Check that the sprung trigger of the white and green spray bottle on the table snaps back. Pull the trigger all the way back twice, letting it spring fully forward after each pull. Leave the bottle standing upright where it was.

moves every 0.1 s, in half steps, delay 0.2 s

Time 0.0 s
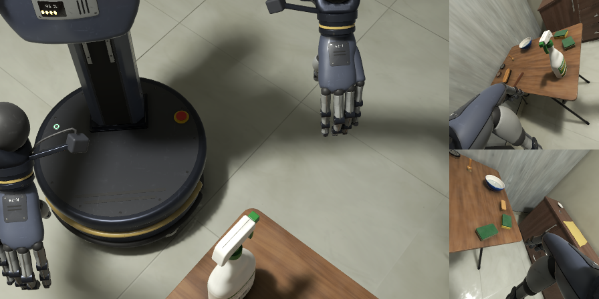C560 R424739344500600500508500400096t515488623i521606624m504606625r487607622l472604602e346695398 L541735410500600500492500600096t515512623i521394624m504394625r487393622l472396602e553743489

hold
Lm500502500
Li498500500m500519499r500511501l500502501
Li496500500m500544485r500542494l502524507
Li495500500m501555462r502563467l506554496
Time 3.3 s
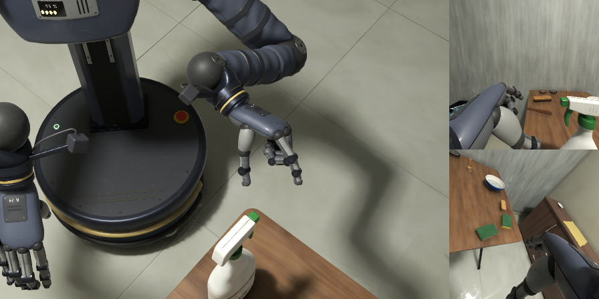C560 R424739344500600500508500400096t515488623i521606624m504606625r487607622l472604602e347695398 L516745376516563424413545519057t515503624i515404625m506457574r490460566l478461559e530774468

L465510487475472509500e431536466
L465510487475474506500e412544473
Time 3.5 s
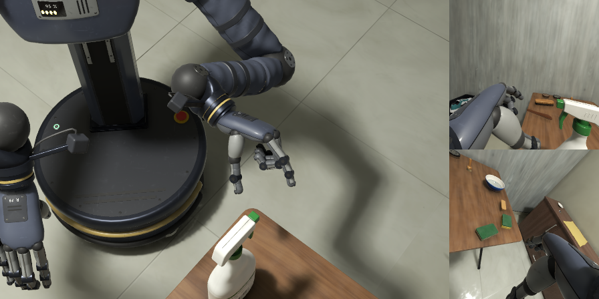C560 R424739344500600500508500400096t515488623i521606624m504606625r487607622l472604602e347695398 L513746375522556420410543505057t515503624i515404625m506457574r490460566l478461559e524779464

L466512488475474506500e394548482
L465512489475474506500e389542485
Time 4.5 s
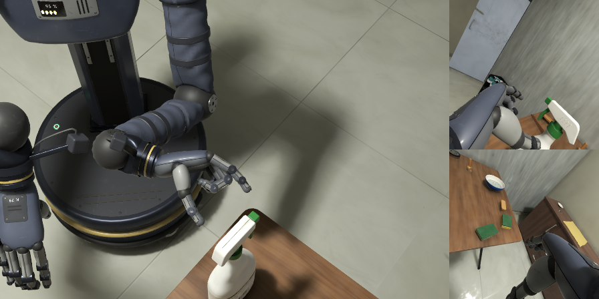C560 R424739344500600500508500400096t515488623i521606624m504606625r487607622l472604602e347695398 L495750368559521422419518444057t515503624i515404625m506457574r490460566l478461559e481790449

L463508483475476509500e467470452
L474506488480482506500e467480471
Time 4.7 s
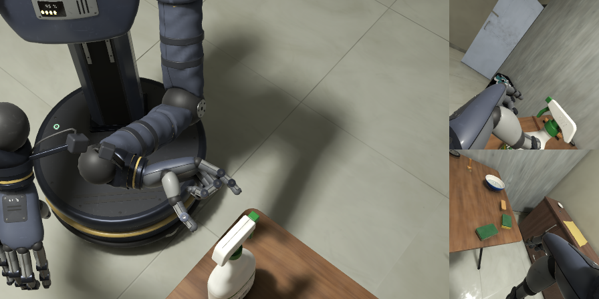C560 R424739344500600500508500400096t515488623i521606624m504606625r487607622l472604602e347695398 L491751366566515427425511435057t515503624i515404625m506457574r490460566l478461559e475788445

L488504496492492503500
hold
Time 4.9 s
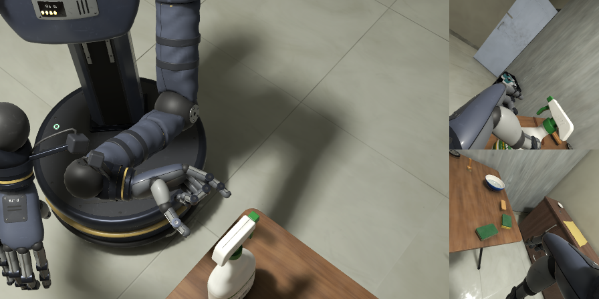C560 R424739344500600500508500400096t515488623i521606624m504606625r487607622l472604602e347695398 L487752364572510431431502428057t515503624i515404625m506457574r490460566l478461559e472785440

hold
L507498496
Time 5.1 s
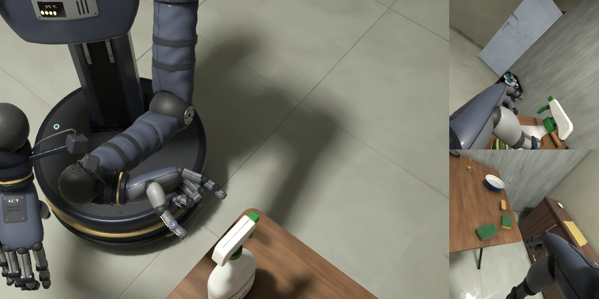C560 R424739344500600500508500400096t515488623i521606624m504606625r487607622l472604602e347695398 L486752364573510433432500426057t515503624i515404625m506457574r490460566l478461559e469784439

L527498476e527488483
L549496454e538478471
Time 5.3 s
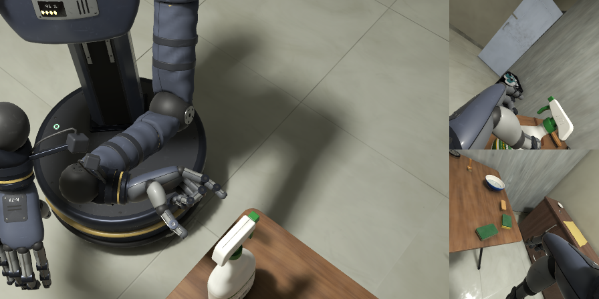C560 R424739344500600500508500400096t515488623i521606624m504606625r487607622l472604602e347695398 L487752364573510433432500426057t515503624i515404625m506457574r490460566l478461559e469784439

L554498451
L545500459
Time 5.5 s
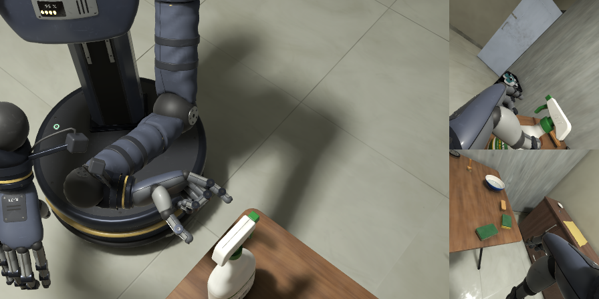C560 R424739344500600500508500400096t515488623i521606624m504606625r487607622l472604602e347695398 L490752361573510433432500426057t515503624i515404625m506457574r490460566l478461559e471783437

L533498470e502492489
L524498478
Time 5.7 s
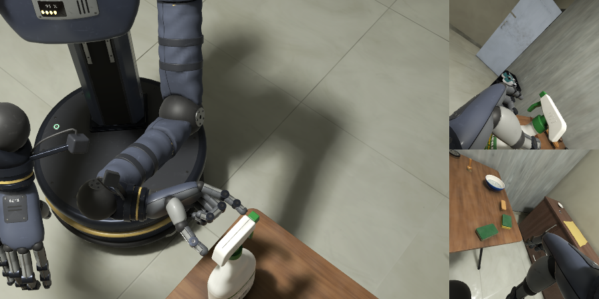C560 R425739344500600500508500400096t515488623i521606624m504606625r487607622l472604602e346695398 L496752355573510433432500426057t515503624i515404625m506457574r490460566l478461559e475781434

L516498485
L512496490
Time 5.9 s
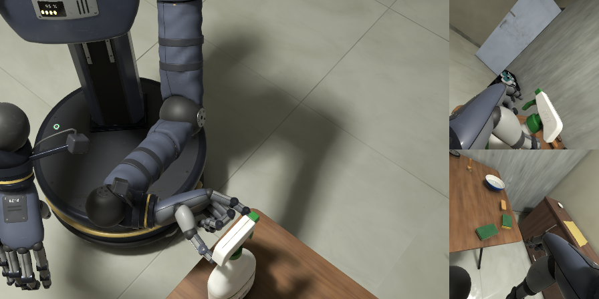C560 R424739344500600500508500400096t515488623i521606624m504606625r487607622l472604602e347695398 L500752352573510433432500426057t515503624i515404625m506457574r490460566l478461559e475779432

L507498493
hold
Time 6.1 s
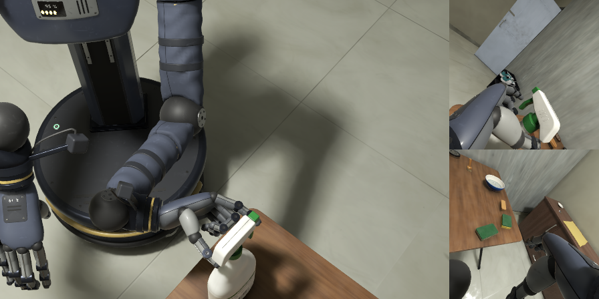C560 R424739344500600500508500400096t515488623i521606624m504606625r487607622l472604602e346695398 L501751351573510433432500426057t515503624i515404625m506457574r490460566l478461559e475779432

hold
hold
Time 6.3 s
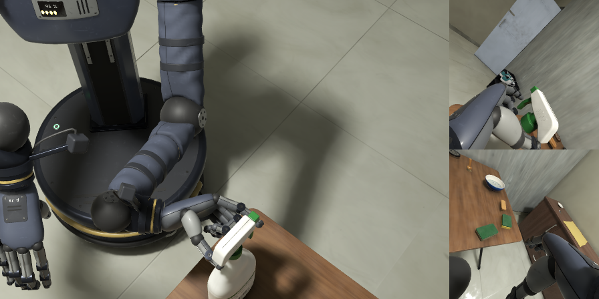C560 R424739344500600500508500400096t515488623i521606624m504606625r487607622l472604602e347695398 L502751350573510433432500426057t515503624i515404625m506457574r490460566l478461559e476778431

Lt500491500i500510500
Lt500488500i500513500
Lt500488500i500513500
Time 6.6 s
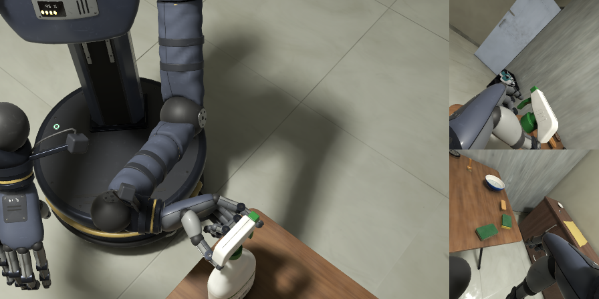C560 R424739344500600500508500400096t515488623i521606624m504606625r487607622l472604602e347695398 L502751350573510433432500426057t515502624i515405625m506457574r490460566l478461559e476778431

Lt500489500i500513500
Lt500495500i500501500
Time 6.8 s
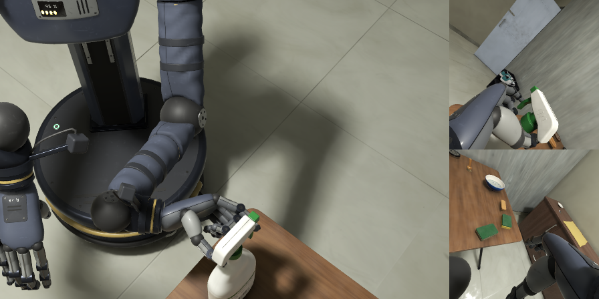C560 R424739344500600500508500400096t515488623i521606624m504606625r487607622l472604602e347695398 L502751350573510433432500426043t515494624i515415625m506457574r490460566l478461559e476778431

Lt500491500i500510500m500500499r500500499l501500499
Lt501480498i502521497m500500497r500500497l501500497
Lt502471495i503530494
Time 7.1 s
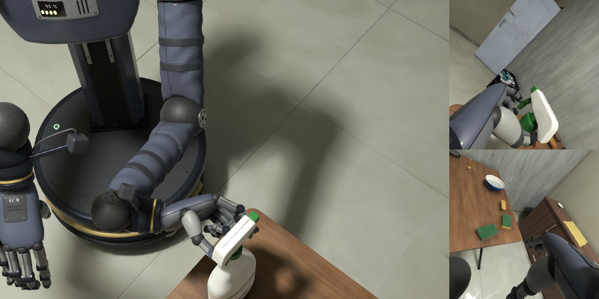C560 R424739344500600500508500400096t515488623i521606624m504606625r487607622l472604602e347695398 L502751350573510433432500426039t515491624i515417625m506457574r490460566l478461559e476778431

L499500498i503527494m500500497r500500497l501500497
Lt501468493i504527493m500500497r500500497l501499498
